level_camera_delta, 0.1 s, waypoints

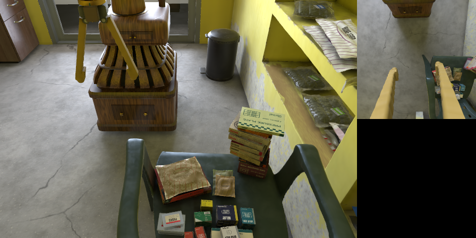R -227 413 702, -1 100 1, 99 1 10, 140. Camera 1167, -1 64 76, 100 1 0

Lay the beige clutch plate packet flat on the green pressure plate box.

R562507454499501499457
